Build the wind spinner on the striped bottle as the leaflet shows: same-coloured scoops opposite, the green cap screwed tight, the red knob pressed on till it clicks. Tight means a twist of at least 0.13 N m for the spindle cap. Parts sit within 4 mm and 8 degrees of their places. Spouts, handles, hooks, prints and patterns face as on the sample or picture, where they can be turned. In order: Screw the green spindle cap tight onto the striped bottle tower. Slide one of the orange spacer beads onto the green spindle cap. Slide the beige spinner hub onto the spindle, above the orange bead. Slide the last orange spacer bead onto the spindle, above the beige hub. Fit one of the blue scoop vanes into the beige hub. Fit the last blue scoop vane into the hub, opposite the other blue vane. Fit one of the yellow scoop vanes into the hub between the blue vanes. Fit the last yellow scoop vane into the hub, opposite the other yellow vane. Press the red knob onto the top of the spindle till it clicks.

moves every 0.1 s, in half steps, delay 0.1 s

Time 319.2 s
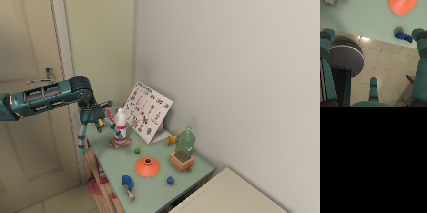C525 R450603380528596494540483410148t500416653i573542653m427542653e383554339

hold
R499498488503502498500t500506500i495497500m505497500
R501494468508504494500t500512500i490494500m510494500
R500490442513510491500t500511500i490494500m510494500
R499488419516514487500t500508500i491495500m509495500
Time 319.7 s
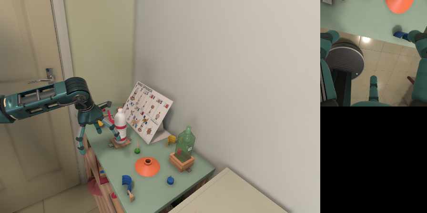C525 R451602374531595498536487408130t500427653i563537653m437537653e379555335

R498484406517516486500t500506500i491495500m509495500
R498482398517520486500t500505500i491495500m509495500
R498482396514522486500t500506500i491495500m509495500
R500484395511524488500t500507500i491495500m509495500
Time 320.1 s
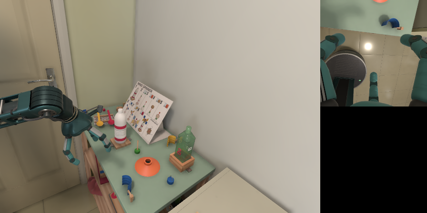C525 R450599354540591505522496403108t500434653i553530653m447530653e367558327

R501484396508526490500t500508500i490494500m510494500
R499484397506528494500t500508500i490494500m510494500
R498484396504528495500t500508500i490494500m510494500
R500482395501528494500t500508500i490494500m510494500
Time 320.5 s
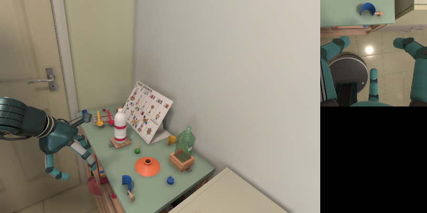C525 R450595332546589502503501400083t500445653i541524653m459524653e361558325

R498482396501530497500t500508500i490494500m510494500
R498482398497530499500t500510500i495497500m505497500
R498482398498530501500t500512500i496498500m504498500
R498482398498530501500t500512500
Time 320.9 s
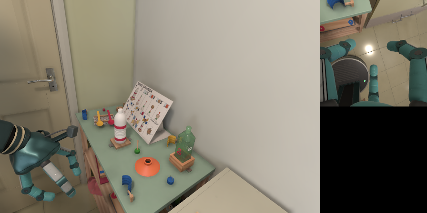C525 R450591310547588493483501402062t500457653i532519653m468519653e362558324

R498480396498530501500t500508498i487493496m513493496
R498480396498530501500t500502500i499499500m501499500
R496480397500530500500t500501500i502501500m498501500
R496482397500530500500
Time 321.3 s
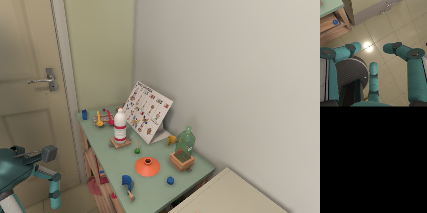C525 R449587288544588483462501407051t500464653i528516652m472516652e367558319

R497482401500528500500
R496482407500526500500
R497486423498522501500
R499488441498518501500
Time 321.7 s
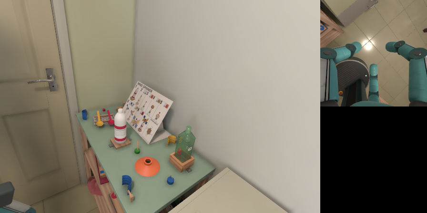C525 R448584269540588476446502416054t500465652i530518652m470518652e372556312

R498492465
R497496485500504500500
R499500498
hold
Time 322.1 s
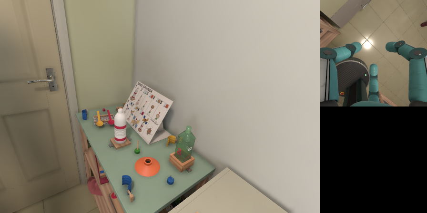C525 R448583264539588474442502419054t500465652i530518652m470518652e373555310

hold
hold
B500500501
B503500506
B508500517
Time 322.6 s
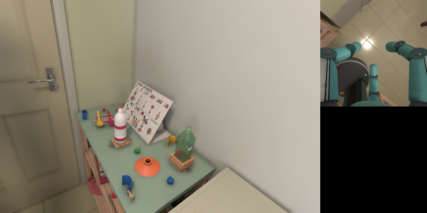C525 R448583265539588474442502418054t500465652i530518652m470518652e373555310

B514500529
R505502504 B520501541
B525501551
B530502559
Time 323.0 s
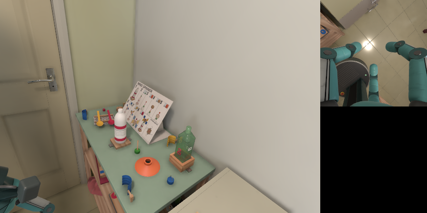C525 R462583284542588480453502412054t500465652i530518652m470518652e380555318

R502500504 B533502566
B536502573
B538503577
B540503581
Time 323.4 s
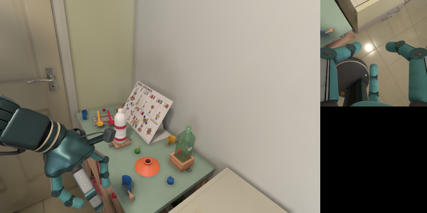C525 R477583315545588488470502404054t500465652i530518652m470518652e391555334

B541503582
B540503581
R498498502 B539503580
B538503577
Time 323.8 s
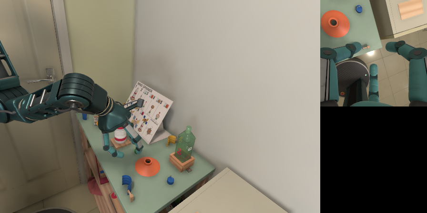C525 R488583357546589498494501400054t500465652i530518652m470518652e400555355

B535503571
B532502564
B528502555
B523502545
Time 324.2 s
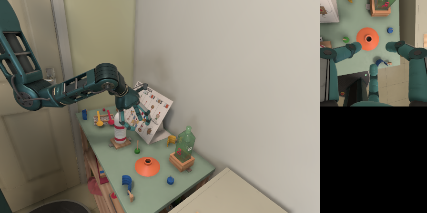C525 R489583392546589507513501401054t500465652i530518652m470518652e403555374

R499500496 B518501536
B512501524
B507501514
R501498494
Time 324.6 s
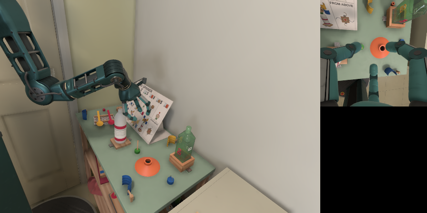C525 R487583407545588511521501402054t500465652i530518652m470518652e403555381

hold
hold
R500500500
hold
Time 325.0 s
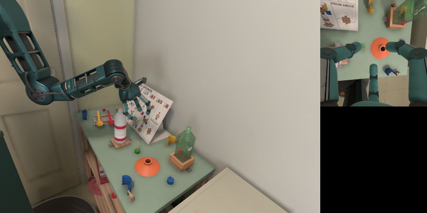C525 R487583406545588511521502402054t500465652i530518652m470518652e403555381

hold
B500500500 E493501
E473503
E442507
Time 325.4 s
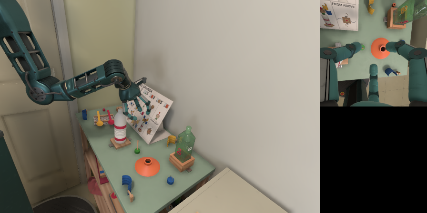C525 R487583406545588511521501402054t500465652i530518652m470518652e403555381

E408512
E378515
E356518
E346519
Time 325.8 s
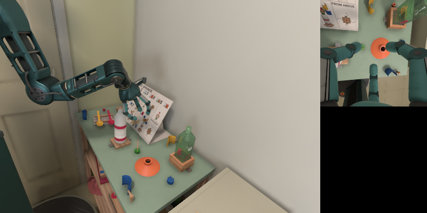C525 R487583406545588511521501402054t500465652i530518652m470518652e403555381

E347519
E361518
E385515
E419510
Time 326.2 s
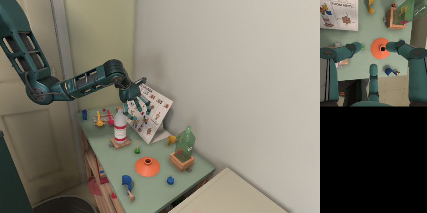C525 R487583406545588511521501402054t500465652i530518652m470518652e403555381

hold
hold
hold
hold
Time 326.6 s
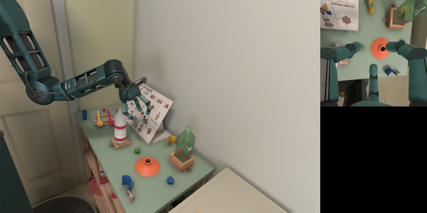C525 R487583406545588511521501402054t500465652i530518652m470518652e403555381

hold
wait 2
R500506500503506499500t500504500i497498500m503498500
R498512499507514500500t500505500i496498500m504498500
R498520499512522500500t500505500i496498500m504498500
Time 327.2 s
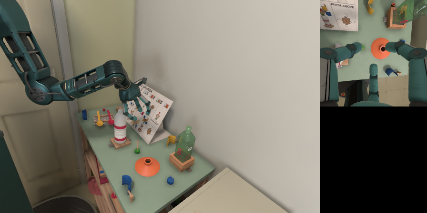C525 R487584406546588511516504401048t500468652i528516652m472516652e402556381

R498526499516528501500t500503499i497498499m503498499
R498530499518532502500t500512496i486492495m514492495
R499532497518534502500t500502499i498499499m502499499
R500532500518534502500t500508498i490494497m510494497
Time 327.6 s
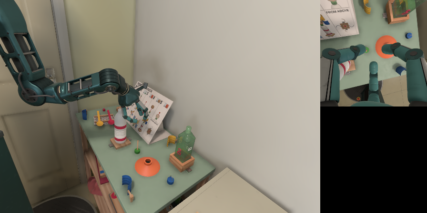C525 R487590406547588511494516401029t500477650i519511650m481511650e395557381

R500532500518534502500t500494503i506503503m494503503
R500532500518534502500t500495502
R500530500518534502500
R499530502517534504500
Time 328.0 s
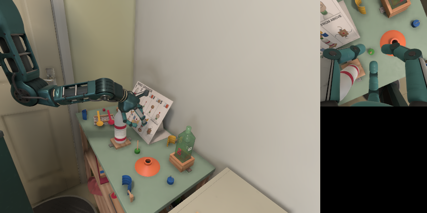C525 R487596406548587511470528409040t500472652i524514652m476514652e389558381

R498532499514534507500
R498534499513534509500
R500534500514532512500
R500534500512532515500
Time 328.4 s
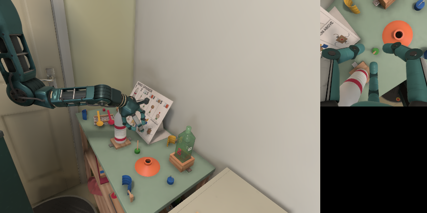C525 R487603406544589509448534422041t500471652i525514652m475514652e387558381

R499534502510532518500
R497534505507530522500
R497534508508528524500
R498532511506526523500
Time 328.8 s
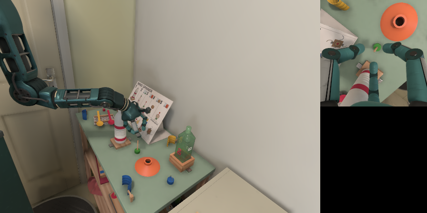C525 R486611406532595506427529438041t500471652i525514652m475514653e390558382

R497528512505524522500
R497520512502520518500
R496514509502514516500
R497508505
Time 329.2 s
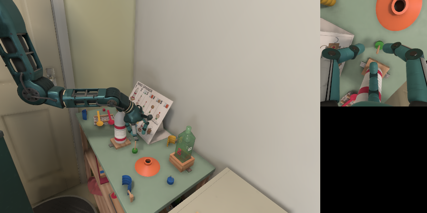C525 R486616409520598505416519449041t500471652i525514652m475514653e395557384

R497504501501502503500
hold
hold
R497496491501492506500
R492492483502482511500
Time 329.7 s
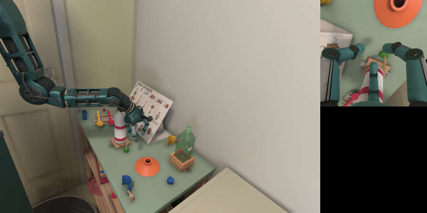C525 R485616408517598506416517449041t500471652i525514652m475514653e395557384

R486486481504472512500
R476488486504466512500
R464492496504464512500
R459500504504462512500
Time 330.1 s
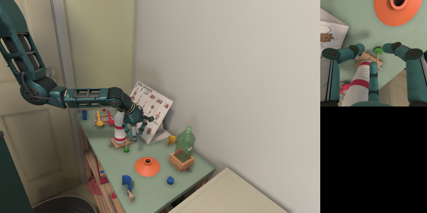C525 R481614405508599510426513434041t500471652i525514653m475514653e397557382

R460516510505462511500
R466536511503464509500
R477558513498470506500
R487574513496476502500
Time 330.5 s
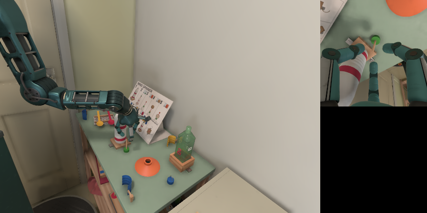C525 R473619407498599513445510417041t500471652i525514653m475514653e399556382

R493582507496484499500
R496580502496492499500
R497564501
R497546501
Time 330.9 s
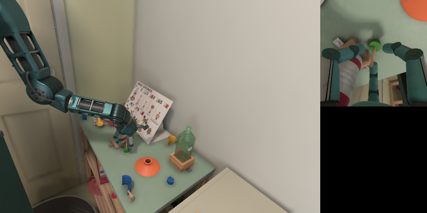C525 R471635409496599510454507412041t500471652i525514653m475514653e405555383

R500524500501500498500
hold
hold
hold
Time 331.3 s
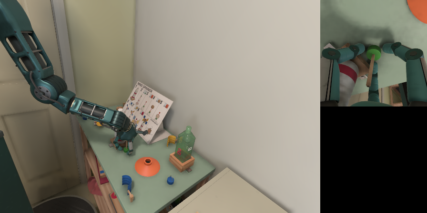C525 R471640409497599510454507412041t500471652i525514652m475514653e406555383

Rt500502500i498499500m503499500
Rt500505500i496497500m504497500
hold
Rt500505500i496497500m505497500
Rt500505500i496497500m504497500
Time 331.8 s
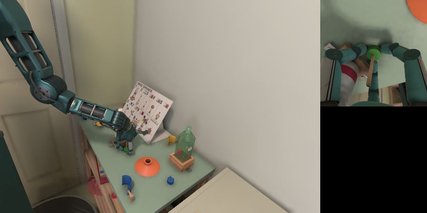C525 R471639409497599510454507412031t500477652i521512653m479512653e406555383

Rt500505500i496497500m505497500
Rt500499500i499500500m505497500
Rt500505498i493496497m507496497
Rt500511495i485492492m513492492
Rt500512495
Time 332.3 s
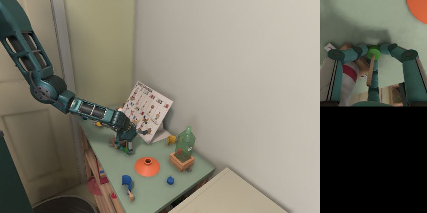C525 R471639409497599510454507412026t500479653i519511653m483510653e406555383

hold
Rm511493494
hold
R500490500e502490501
